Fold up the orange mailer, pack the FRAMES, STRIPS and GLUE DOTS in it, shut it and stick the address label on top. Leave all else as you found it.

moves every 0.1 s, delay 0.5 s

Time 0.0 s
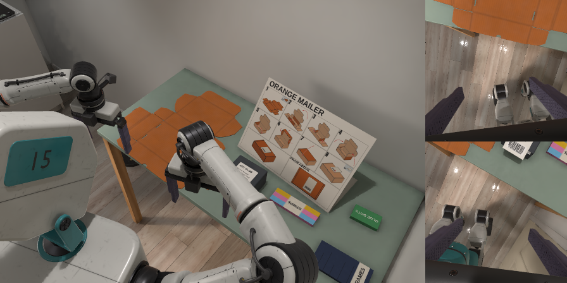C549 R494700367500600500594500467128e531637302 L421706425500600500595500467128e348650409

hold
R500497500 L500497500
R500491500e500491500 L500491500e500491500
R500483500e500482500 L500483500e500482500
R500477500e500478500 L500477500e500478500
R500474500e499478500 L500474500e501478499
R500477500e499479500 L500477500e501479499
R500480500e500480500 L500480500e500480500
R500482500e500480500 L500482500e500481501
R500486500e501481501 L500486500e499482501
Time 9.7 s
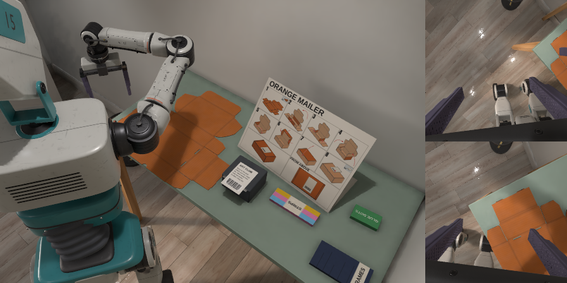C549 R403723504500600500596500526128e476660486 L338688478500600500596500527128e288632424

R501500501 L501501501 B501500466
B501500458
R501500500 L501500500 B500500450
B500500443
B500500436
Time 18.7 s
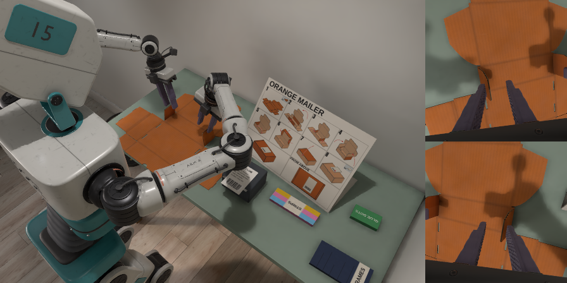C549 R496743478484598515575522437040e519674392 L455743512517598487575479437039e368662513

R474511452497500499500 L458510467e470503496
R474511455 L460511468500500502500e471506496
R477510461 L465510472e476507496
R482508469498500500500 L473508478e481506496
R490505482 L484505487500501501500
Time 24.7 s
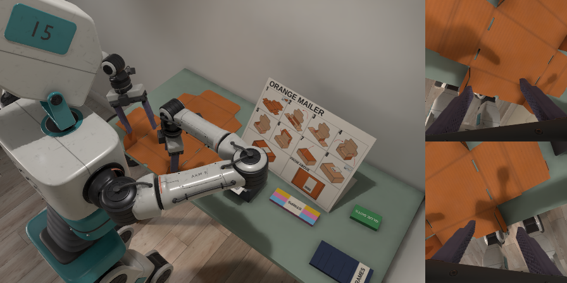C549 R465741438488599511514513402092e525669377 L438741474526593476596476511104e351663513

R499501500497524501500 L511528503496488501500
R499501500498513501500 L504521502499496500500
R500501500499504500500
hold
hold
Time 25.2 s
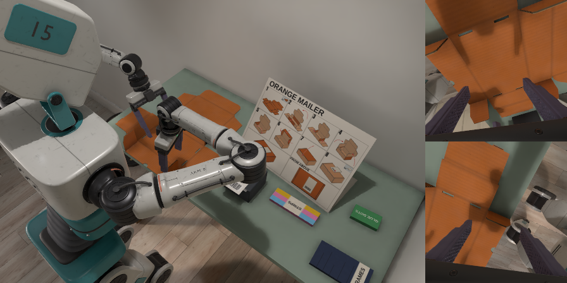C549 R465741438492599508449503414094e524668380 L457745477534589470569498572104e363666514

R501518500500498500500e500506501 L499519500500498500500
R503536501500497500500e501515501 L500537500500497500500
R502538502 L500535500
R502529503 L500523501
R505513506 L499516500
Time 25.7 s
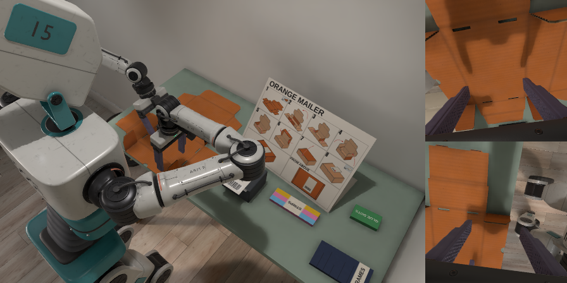C549 R465742438492599507435500424094e523669381 L458752478535589470565500576104e365669514

R509500510 L499519501
R510492512
R510489511
R512487514
R514487517
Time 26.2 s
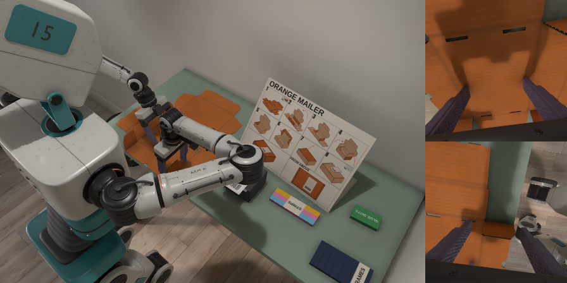C549 R466757439492599506437500422094e523676383 L458763478537588470563500578103e366674514

R515488519 L498520500
R517491521 L497520499501501501500
R519495523
R520500523
R520505522
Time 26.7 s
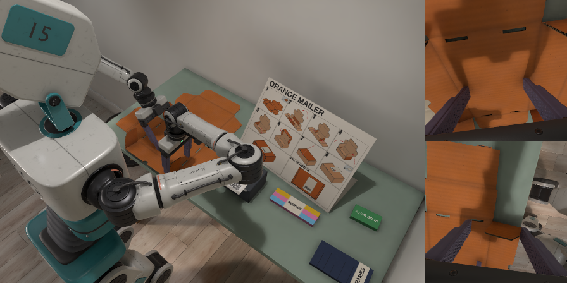C549 R470752444491599506438499422096e523673383 L459763478537588470562500578103e366675514

R519510521
R516515518
R513518514502500498474
R507517505502500498500
R500516497 L497516499
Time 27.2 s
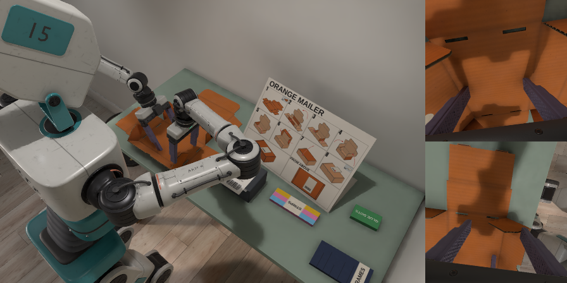C549 R476746453490599505438497422095e522672386 L459763478538588470562500578103e366675514

R498515494 L498499499
L497479499e499483499
Re501500499 L499458498500501501500e497484499
L498452497499501501500e491479499
L494465493496500503500e495479498
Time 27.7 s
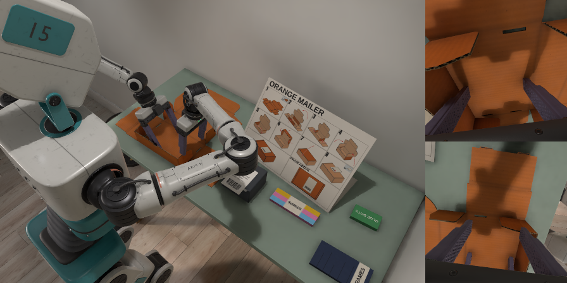C549 R482748460490599506437498422081e521673388 L459763478538588470562500578103e366675514

L491479489494500505500e496490499
L494490491
L498498497
hold
hold
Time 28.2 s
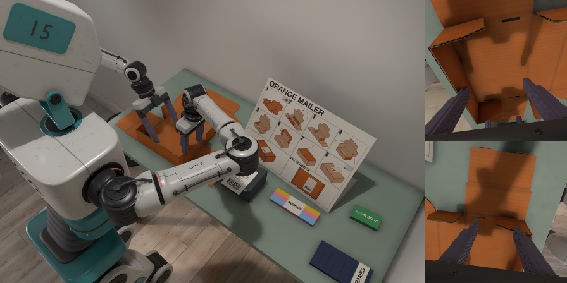C549 R482748459490599507437499422067e521673388 L457746477535588469563502578103e363665514

hold
hold
L501501501
hold
L501501500
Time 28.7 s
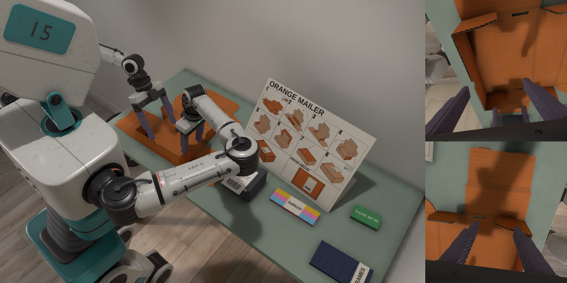C549 R482748459490599507437499422067e521673388 L455742474532588465563508578104e362665514

L501501500
hold
L500501499499500501500
L495504493498499502500
L491509488497498502500
L493523491
L498536498
L501538501
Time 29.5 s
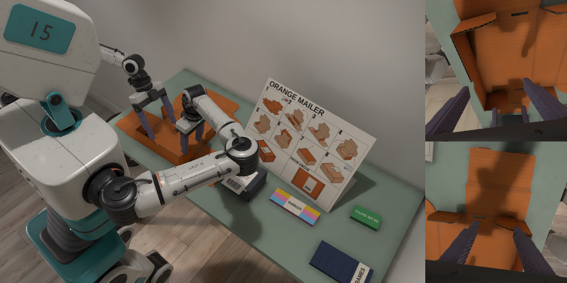C549 R482748459490599507437499422067e521673388 L455743474531588465562509578104e363665514

L502533502e509511500
L502525503e507508500
R501508498501500498507 L503518504
R505492503500499498500 L502517503
R511476511500498499527 L501519503
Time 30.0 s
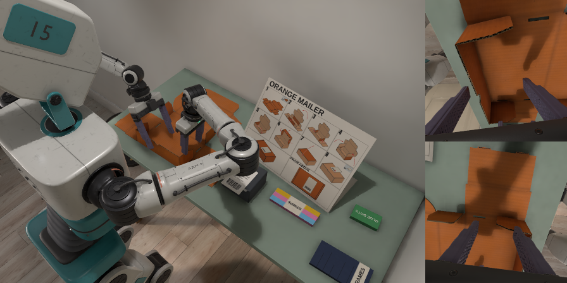C549 R482748459490599507437499422067e521673388 L452756470530588463561512578104e364672514

R499507500500500500500 L502502501499500501500
R492520493500501501500
L501502500499500501497
L499502499
R498505499501501500500
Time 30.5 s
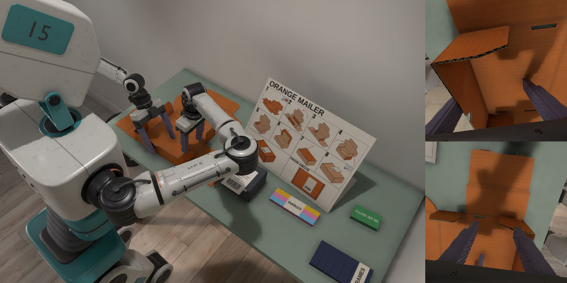C549 R484743461492599506438500421076e520671389 L453761471533588465561509579103e365673514

hold
hold
hold
R514498517 L499503500498501503500
R529492536500499500500 L500504501497502505494
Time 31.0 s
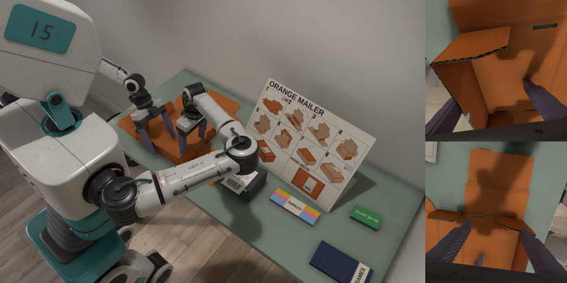C549 R482747460491599507437500422094e521672388 L454761471533588465561509579102e365673514

R537489546500499499500 L500507502
R536494544 L500509501
R526513532 L500510501
R515531518 L500510501
R507526508 L500510501
hold
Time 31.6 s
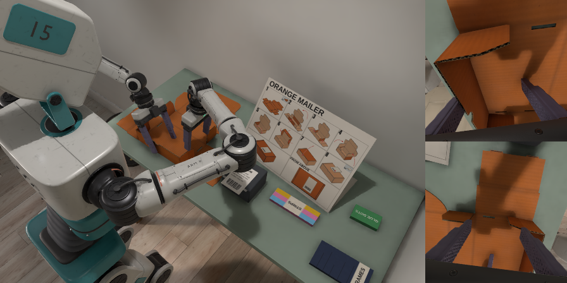C549 R490745470491599506438499422094e517672396 L454761472530588463562511578096e366673514

hold
hold
hold
hold
hold
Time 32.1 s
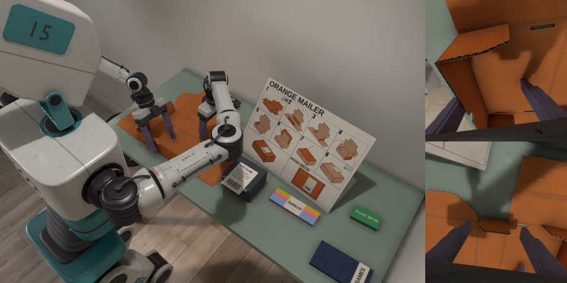C549 R500752481491599506438499422094e512677403 L454761472531588464562511578095e366674514

R502502502
hold
R501502502
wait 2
R499514499500499500500
R497524496
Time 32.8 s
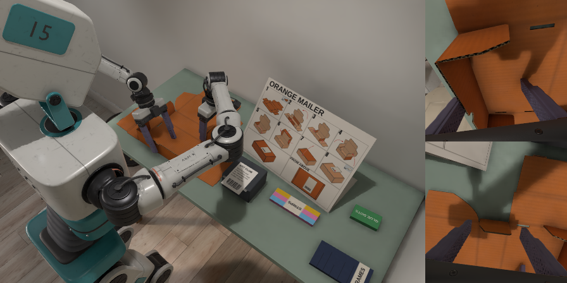C549 R500752481492599506438500422094e512677403 L454761472531588464562511578094e366674514

R495517491
R493501489
R492492489
R491490490
R489490487
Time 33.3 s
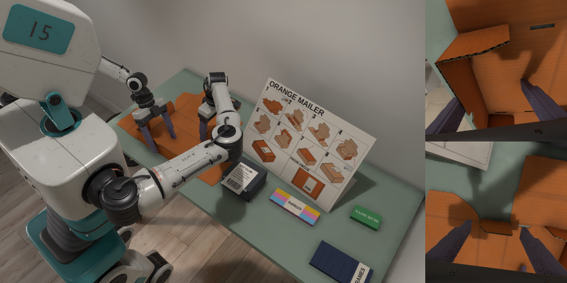C549 R499756481492599506439500421094e512680402 L454761472531588464562511578095e366674514

R487489485e506489491
R485491482 L500510501497500503500
R484493481
R483497479
R483502478
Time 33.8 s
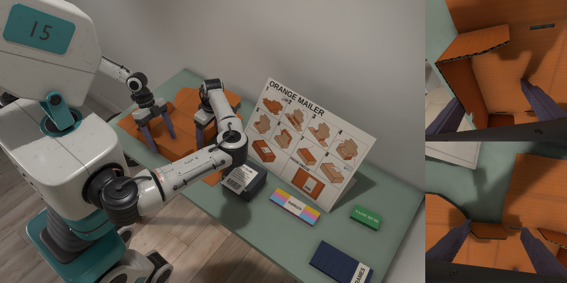C549 R496754476493599508438502422097e516677397 L454761472531588464562510578094e366674514

R484507478
R485511479
R486516480
R489519483495500503473
R495520490
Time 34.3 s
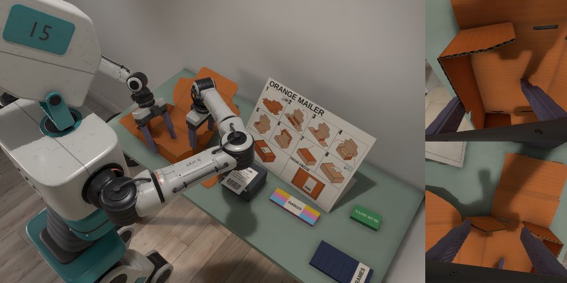C549 R490748469494599510438504422096e519673392 L454761472531588463562511578094e366674514

R498520495
R499520496
R499520496495499503500 L500507501498500503508
L499492499
L499474499497499503500
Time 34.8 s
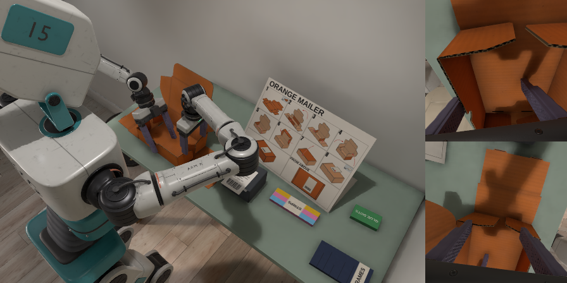C549 R484747461494599511438505422092e521672387 L454761472531588463562511577095e366674514

L501456499e495479499
L498453503500502501460e493474498
L483465517507511499460
L467480532513520497460
L460487539515525495460
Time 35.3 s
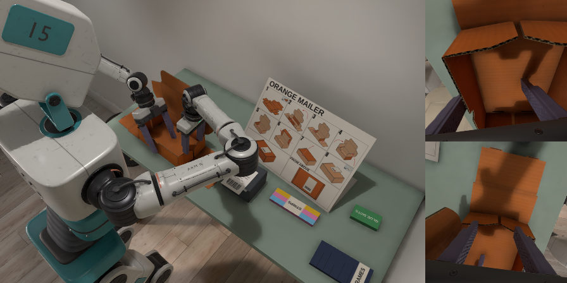C549 R483748460492599508439501421069e521673388 L454758472530588463562512578096e365672514

L459490541516527495500
L461493540515529495460e461499493
L464495540514531494460
L468499539512533493460
L472503537511533493460
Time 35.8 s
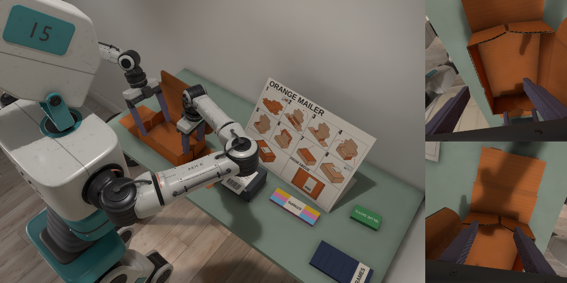C549 R483748460492599508439502421069e521673388 L444739480526591469576501565098e351664513

L474507535510533493460
L475509533509534493460
L475517532508533493472
L476524530507531493500
L480530523505523495500
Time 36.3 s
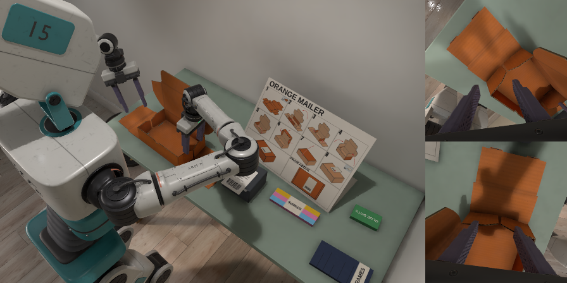C549 R483748460492599508439502421069e521673388 L423736501524595479597477510060e332667508

L486530515504515496500e494503496
L493520508502508498500e496500498
L498507504501502500500
hold
hold
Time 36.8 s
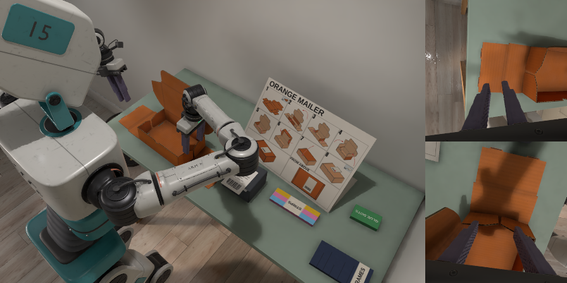C549 R483748460492599508439502421069e521673388 L409744518526594478580467451003e323672505

R507516497 L506517508499503499500
R510516494 L510532513498506498500
L509532509498505498500
R507516497 L507523501
L509513493500500500500
